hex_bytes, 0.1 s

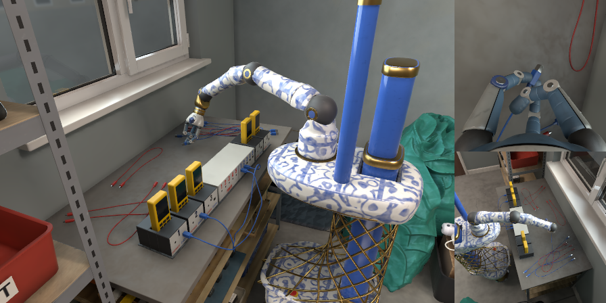R -221 693 1424, -39 86 -33, -74 -8 67, 12, tips 0 -5 143, -18 -10 95, -5 16 146. Base. Camera 1501, -2 47 88, 100 4 0

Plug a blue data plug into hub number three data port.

82F80A7B1800800800EB0800800800800800800800800800800800800
